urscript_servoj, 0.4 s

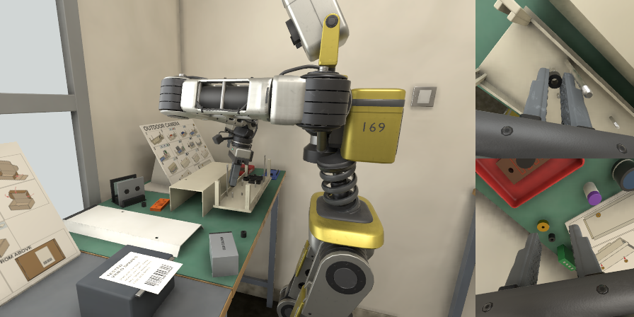R joints 114 79 -123 92 -96 68 -143, 458 -498 142, 26 -12 -96, 39 92 -1, 32. L joints 91 -2 -103 108 -100 86 141, 305 -60 102, 18 10 -98, 49 -87 0, 14. Torso joints 463. Base. Camera 52 696 368, 29 -93 -23, -95 -30 2
servoj([1.9911, 1.3760, -2.1409, 1.6055, -1.6769, 1.1859, -2.4972]) # right
rq_move(180) # right
servoj([1.5946, -0.0386, -1.7894, 1.8851, -1.7512, 1.5082, 2.4591]) # left
rq_move(222) # left
set_torso([0.463])
set_base([0.000, 0.000, 0.0000])

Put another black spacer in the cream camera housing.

servoj([1.7222, 1.0998, -2.0954, 1.0854, -1.4994, 0.9409, -2.6407]) # right
servoj([1.5686, -0.0486, -1.8169, 1.8643, -1.7757, 1.4922, 2.4728]) # left
rq_move(233) # left
set_base([0.000, 0.000, -0.0002])
